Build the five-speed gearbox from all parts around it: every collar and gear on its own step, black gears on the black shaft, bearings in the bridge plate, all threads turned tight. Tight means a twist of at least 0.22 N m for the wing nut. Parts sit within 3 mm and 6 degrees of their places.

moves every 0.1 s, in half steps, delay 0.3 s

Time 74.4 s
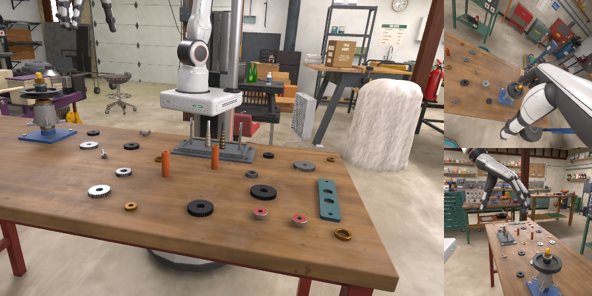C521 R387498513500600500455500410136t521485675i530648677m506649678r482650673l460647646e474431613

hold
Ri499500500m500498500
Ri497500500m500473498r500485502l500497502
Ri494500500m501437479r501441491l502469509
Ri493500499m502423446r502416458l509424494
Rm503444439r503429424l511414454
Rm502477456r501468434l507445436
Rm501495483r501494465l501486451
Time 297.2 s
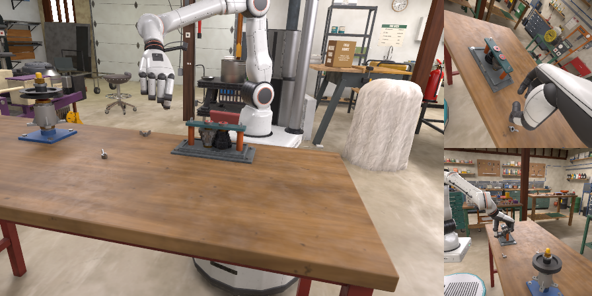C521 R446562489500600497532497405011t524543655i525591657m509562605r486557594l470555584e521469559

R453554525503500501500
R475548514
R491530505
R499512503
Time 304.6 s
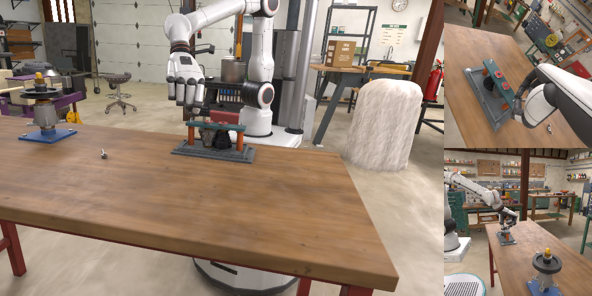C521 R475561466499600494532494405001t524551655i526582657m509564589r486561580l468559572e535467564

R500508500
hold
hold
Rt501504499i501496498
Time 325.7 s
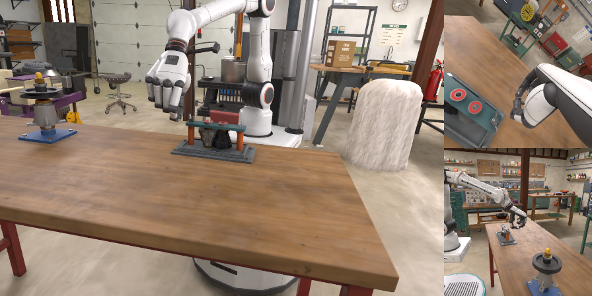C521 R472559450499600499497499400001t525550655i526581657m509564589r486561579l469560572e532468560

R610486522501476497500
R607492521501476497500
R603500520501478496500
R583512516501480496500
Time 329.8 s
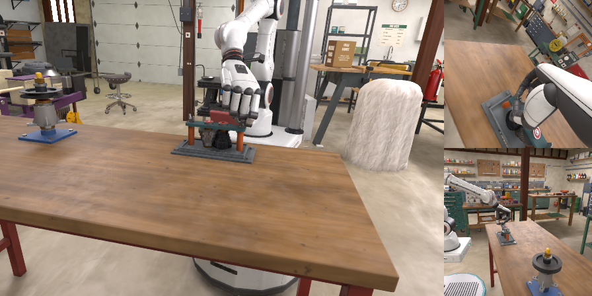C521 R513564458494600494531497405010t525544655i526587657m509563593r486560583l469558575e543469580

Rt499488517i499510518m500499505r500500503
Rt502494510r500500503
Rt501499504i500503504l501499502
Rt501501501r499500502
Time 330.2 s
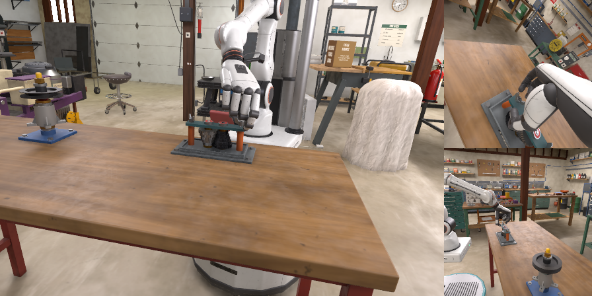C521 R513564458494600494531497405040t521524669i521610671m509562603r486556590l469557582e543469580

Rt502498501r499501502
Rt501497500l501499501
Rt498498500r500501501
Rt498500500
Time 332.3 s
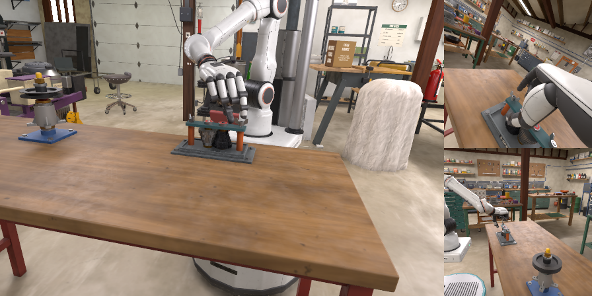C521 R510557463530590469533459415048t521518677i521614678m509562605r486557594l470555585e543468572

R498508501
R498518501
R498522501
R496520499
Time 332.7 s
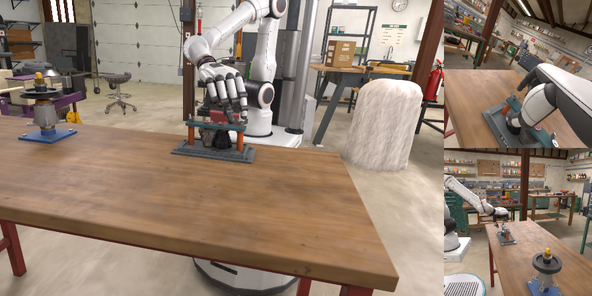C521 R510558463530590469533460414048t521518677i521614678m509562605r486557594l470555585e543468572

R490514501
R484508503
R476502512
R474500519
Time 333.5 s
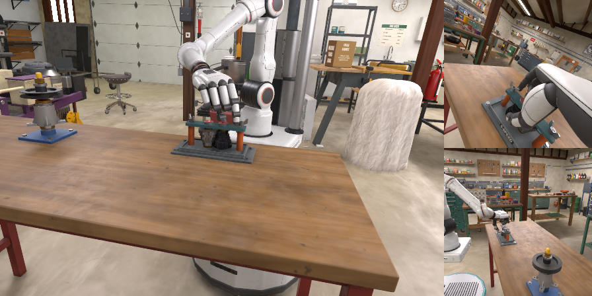C521 R504563467530590469533460415049t521518677i521615678m509562605r486557594l470555585e540467568

R526500523500498500500
R533500513
R535500499i502498500
R534500487
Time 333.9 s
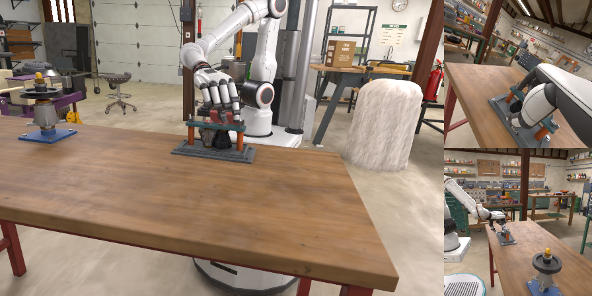C521 R506563473530590469533460415049t521518677i520616678m509562605r486557594l470555585e545468572

R525498473i502501501
R514498466
R499500465i500505501
R485500467
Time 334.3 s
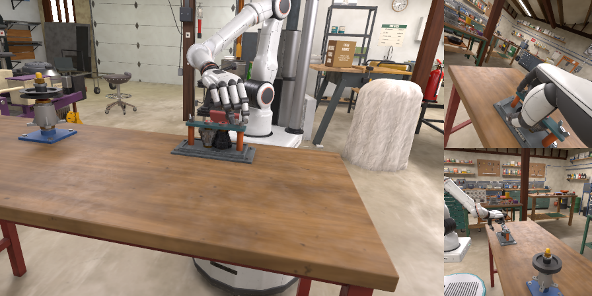C521 R513563471530590469533460415046t521518677i522610678m509562605r486557594l470555585e547468575

R474498477i499505500
R466498486
R464500499i498503499
R466500513
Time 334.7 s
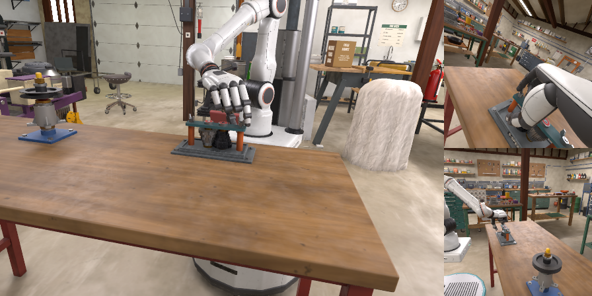C521 R511563464530590470534460415048t522518677i523614679m509562605r486557594l470555585e542468571

R474498525i498499499
R483500533i499497500
R496500535
R509500535i500495500
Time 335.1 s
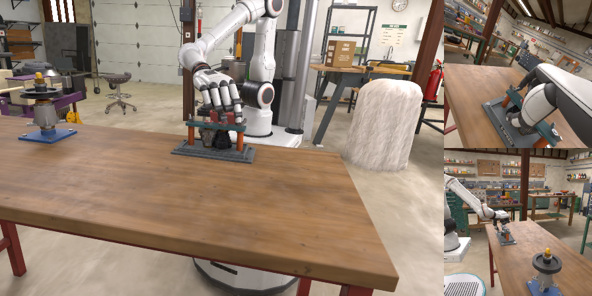C521 R504563466530590469534460415051t521518677i521619678m509562605r486557594l470555585e539467568

R522500529i501494500
R531500519
R535500506i502495500
R536500493
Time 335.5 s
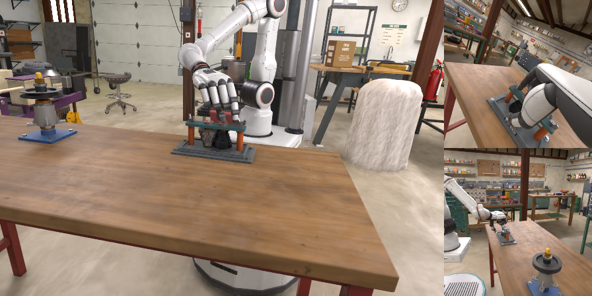C521 R505563473530590468533459415050t521518677i520616678m509562605r486557594l470555585e544468571

R529500480i502500500
R520498471i501502501
R506498465i501504501
R494498466i500507501
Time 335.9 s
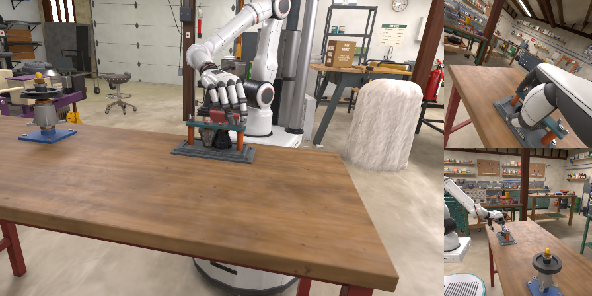C521 R512563472530590469533460415046t521518677i522609678m509562605r486557594l470555585e547468575

R482498470i500507500
R471500480i499506500
R464500492
R464500505i498502500
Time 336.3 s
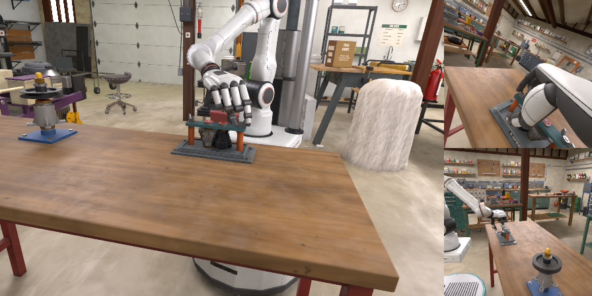C521 R512563465530590470534460415048t522518677i523613679m509562605r486557594l470555585e543468571

R470500518i498500499
R477500528
R490500535i499497499
R503500535i500496500
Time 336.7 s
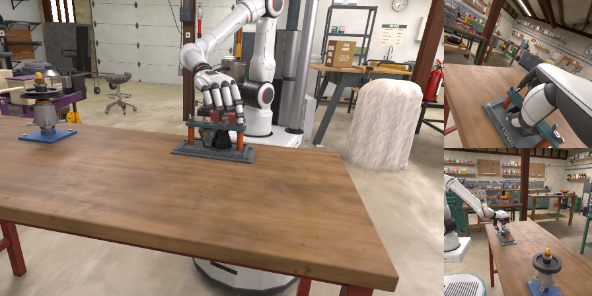C521 R505563465530590469534460415051t521518677i521619678m509562605r486557594l470555585e539467568

R514498531i500495500
R525500526i501494500
R533500513i501494500
R538500501i502496501
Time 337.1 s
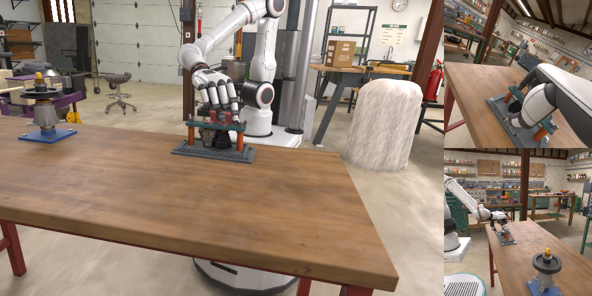C521 R505563472530590469533459415051t521518677i520618678m509562605r486557594l470555585e543468570

R534500487
R526498477
R515498468i501503500
R501500464i501505500
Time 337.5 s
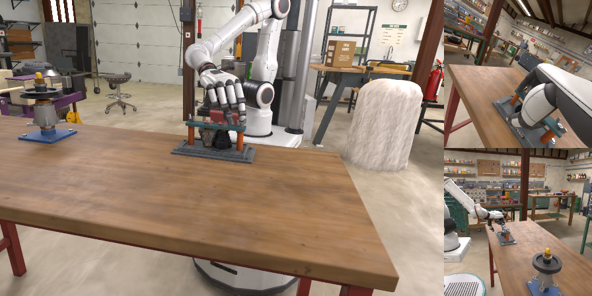C521 R512563473530590469533460415047t521518677i521610678m509562605r486557594l470555585e547468574

R487500466i500507500
R475500474i499506500
R466498486i499505500
R463498497i499504500
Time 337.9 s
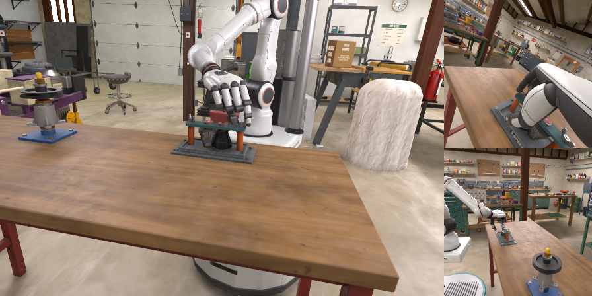C521 R513563466530590470534460415047t522518677i523612678m509562605r486557594l470555585e543468572

R468500512i499502500
R472500524
R482500531i499497500
R494500535i499496500
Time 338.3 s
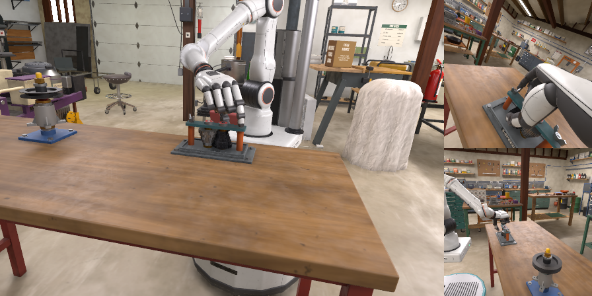C521 R506563464530590469534460415051t521518677i522619678m509562605r486557594l470555585e539467568

R509500535i499495500
R520500529i500494500
R529500520i501493500
R537498509
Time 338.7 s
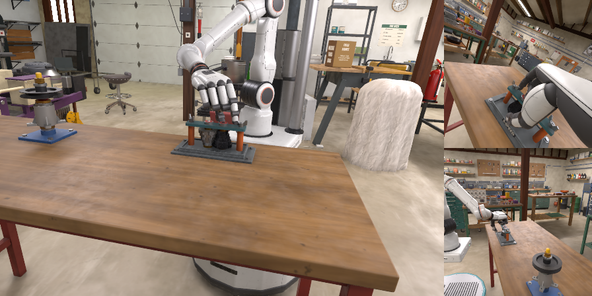C521 R505563472530590469533459415051t521518677i520618678m509562605r486557594l470555585e542468570

R536498495
R532500482i502500500
R520500471i501502500
R510500465
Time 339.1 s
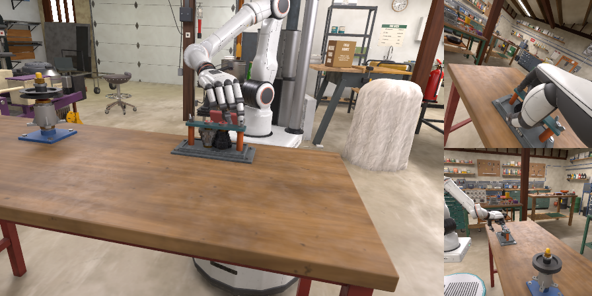C521 R511563473530590469533460415047t521518677i521611678m509562605r486557594l470555585e547468574

R495500464i500506500
R482498468i500507500
R471498480i500507500
R465498490i499505500
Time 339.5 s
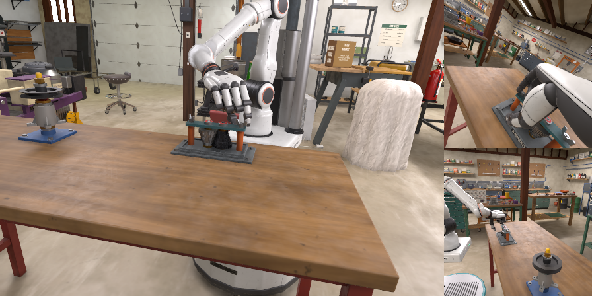C521 R513564466530590470534460415047t522518677i522611678m509562605r486557594l470555585e544468573

R466500506
R470500518
R479500528i499498500
R489500531i499497500
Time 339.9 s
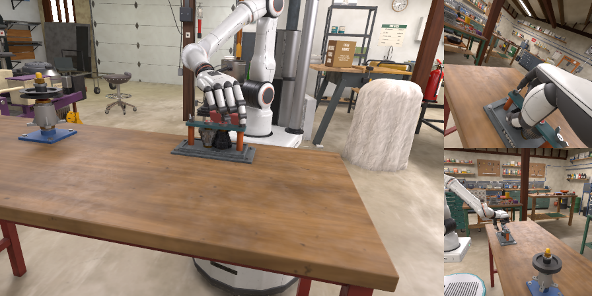C521 R507564464530590469534460415050t521518677i522618678m509562605r486557594l470555585e539467568

R499500530i499496500
R505498523i500494500
R510500518i501493500
R508500512i502492500
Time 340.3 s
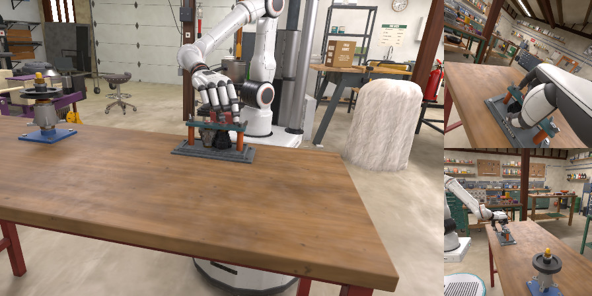C521 R504564470530590469533459415052t521518677i520620678m509562605r486557594l470555585e541468569

R507500508i502491500
Ri503489500
Ri504488500
Ri505487500
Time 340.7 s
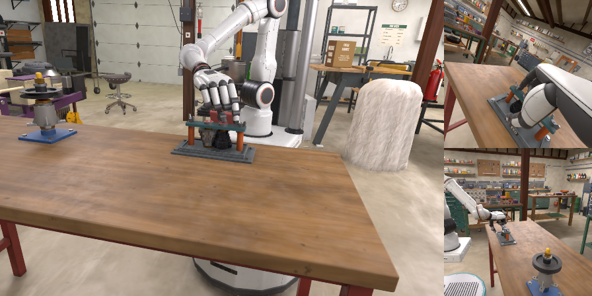C521 R505563472529590469532460414052t521518677i519620678m509562605r486557594l470555585e543468570

Ri505486500
R509504510i505485500
R515506514i505485500
R521506514i506483500
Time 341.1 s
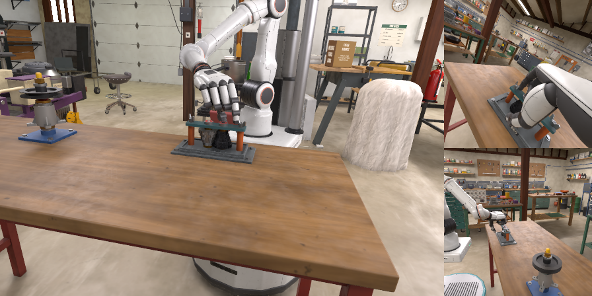C521 R505563471529590469532460414052t521518677i519620678m509562605r486557594l470555585e543468570

R526506515i507482500
R530504514i508480500
R533504513i508479499
Ri509478499
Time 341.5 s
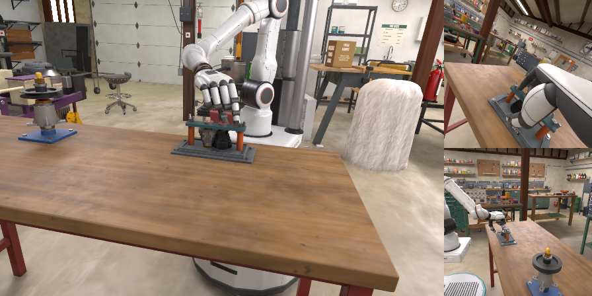C521 R506564472528590467530459414052t521518677i518620678m509562605r486557594l470555585e546468572

Ri509478499
Ri510477499
Ri510476498
Ri510476498
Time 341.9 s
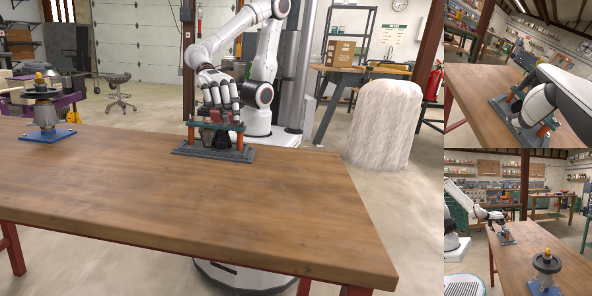C521 R506563473527590466527459413051t521518677i518619678m509562605r486557594l470555585e548469574

R508504498i508482498
R481500479i505495500
R464496473i496514502
R474498485i495518502
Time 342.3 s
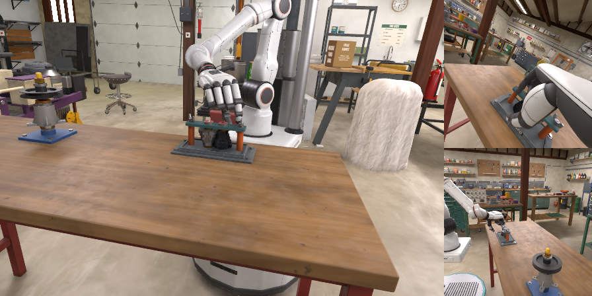C521 R509564474529590468530460414040t521518677i528596676m509562605r486557594l470555585e547468573

R491500497i495525503
R506502505i495514500
R514500512i497503500
R515498514
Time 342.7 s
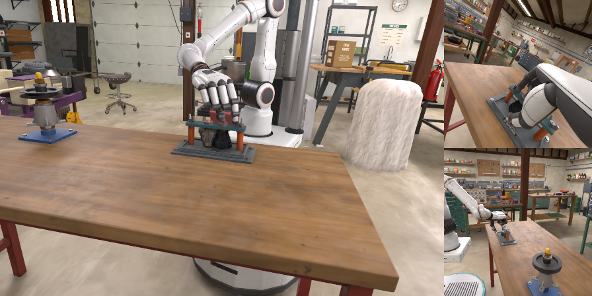C521 R504564470530590469533460415048t521518677i524612678m509562605r486557594l470555585e540468569

R514498512i501498500
R516500512i502498500
R513500507
hold
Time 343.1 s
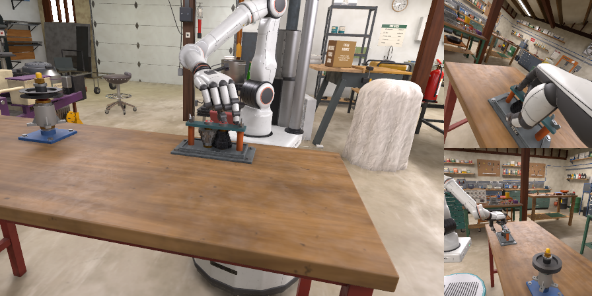C521 R506563472530590469533460415049t521518677i520615678m509562605r486557594l470555585e544468571

R505500503i503499500
hold
Ri504499501
R511500503i504499501
R517500501
R523502499i505500500
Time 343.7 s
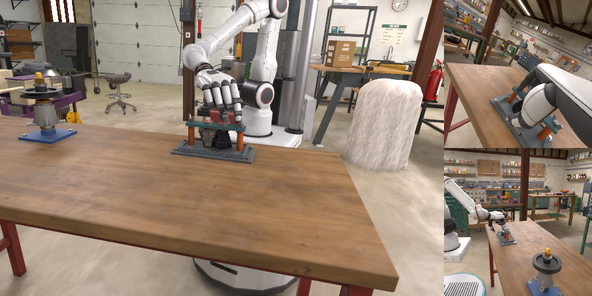C521 R507564473530590469532460414049t521518677i520615678m509562605r486557594l470555585e545468572

R529502497
R530502497i506502501
R534504494i507504501
R532504496i507506502
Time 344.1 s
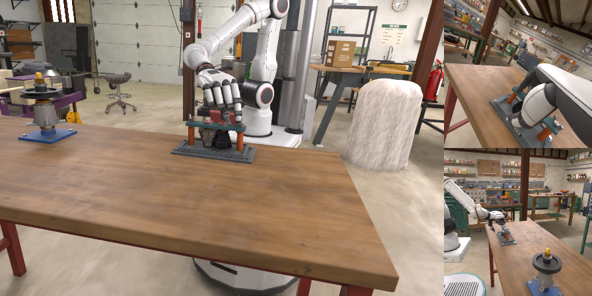C521 R508563472529590468530459414047t521518677i519611677m509562605r486557594l470555585e547468573

R531506499i507510502
Ri508512502
Ri509514502
Ri509516502
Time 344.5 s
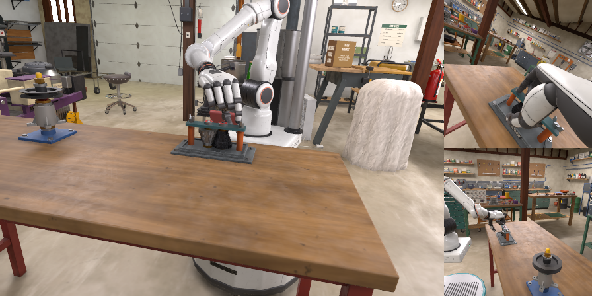C521 R508563471528590467529459413045t522518677i520606677m509562605r486557594l470555585e548469574

R523506501i510517501
R515504501i511519501
R506500500i511519501
R500498500i510519501
R496494501i509519501
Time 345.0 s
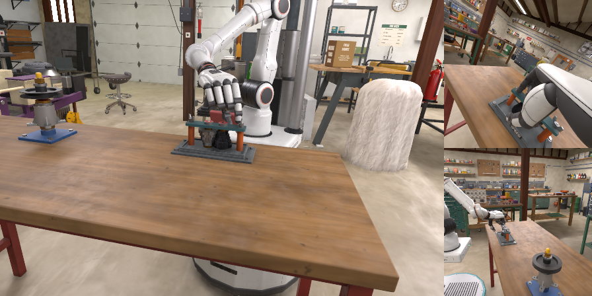C521 R508563472528590467529459413046t522518677i521609678m509562605r486557594l470555585e547468574

R492492502t500501500i507518500
R496476501i505516500
R500460500t500498500i506516499
R485450500t500492500i500514498
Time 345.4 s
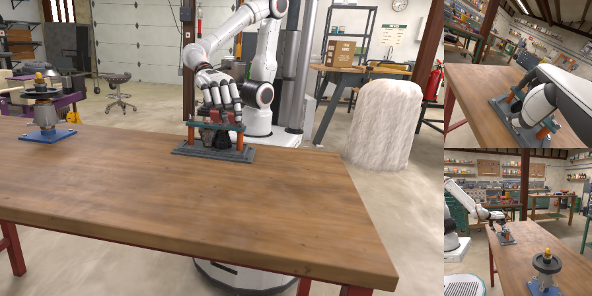C521 R505563472529590469531460414049t521518677i527614679m509562605r486557594l470555585e544468571

R459452504t500487500i494503499
R433454508t500484500i492502500
R414456508i493499501
R406458509
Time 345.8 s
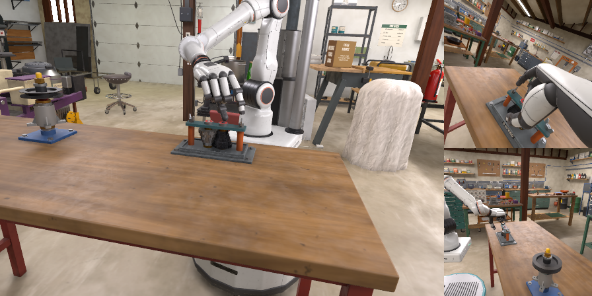C521 R502555472529590469533460415062t521514677i531634678m509562605r486557594l470555585e545468571

R402460510
R405464511
R409468510
R423476508
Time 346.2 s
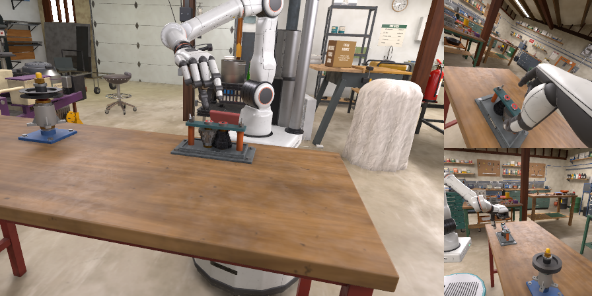C521 R484545474530590469533459415076t521500677i522633678m509562605r486557594l470555585e534467564

R447490506
R470496503
hold
hold
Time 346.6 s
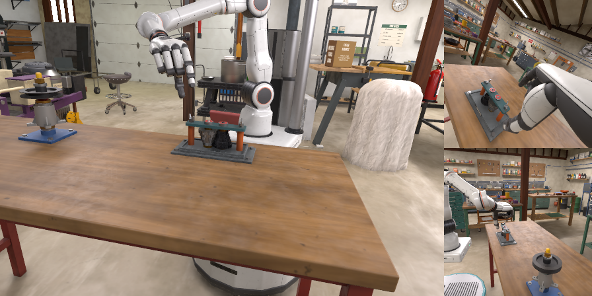C521 R466539476531590469533459415076t521500677i522633678m509562605r486557594l470555585e522469560

hold
hold
hold
hold
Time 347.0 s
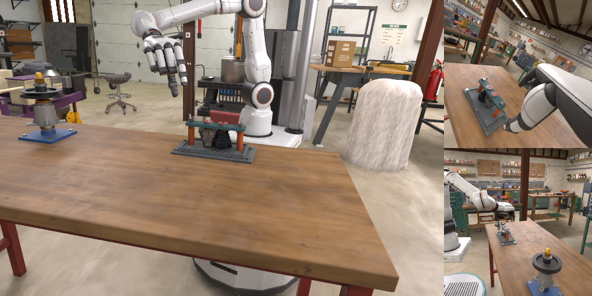C521 R463539476530590469533460415076t521500677i522633678m509562605r486557594l470555585e521469560

hold
hold
hold
hold
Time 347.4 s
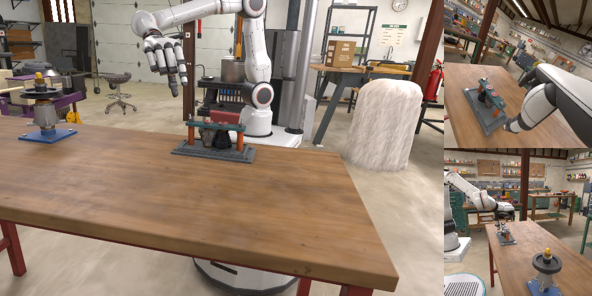C521 R464539476530590469533460415076t521500677i522633678m509562605r486557594l470555585e521469560

hold
hold
hold
hold
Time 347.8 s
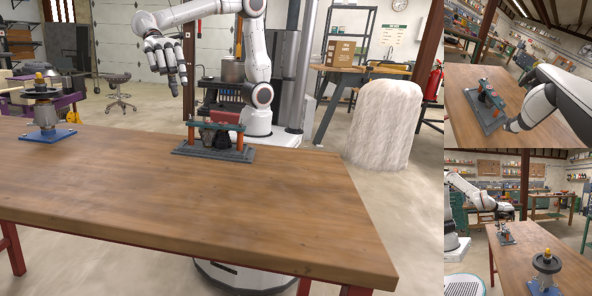C521 R464539476530590469533460415076t521500677i522633678m509562605r486557594l470555585e521469560

done
